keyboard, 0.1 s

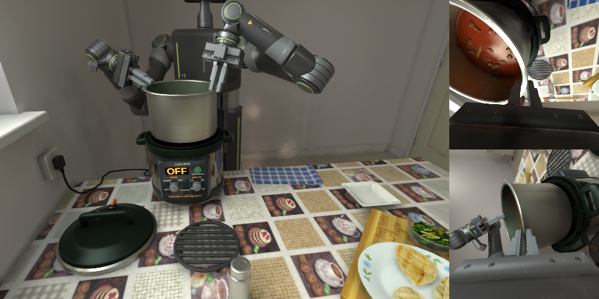R -246 144 831, 84 43 -34, -41 90 14, 8. L -27 144 754, -25 93 -28, 94 17 -30, 12. Camera 1281, 0 42 91, 100 0 0

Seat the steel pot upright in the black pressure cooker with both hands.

R> x8 L> x12
